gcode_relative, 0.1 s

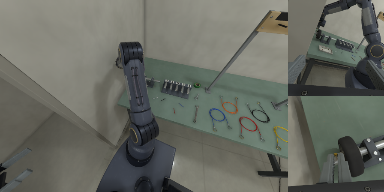R 373 -692 935, -11 -63 -77, -98 18 -1, 6. L 407 90 1082, -25 -97 -7, -91 21 35, 110. Camera 3 -69 1509, 25 -55 -80, -91 -41 0

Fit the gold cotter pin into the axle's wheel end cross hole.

T1 G91 G1 X-0.1 Y0.0 Z-1.1 A0.0 B0.0 C0.0 S3.5
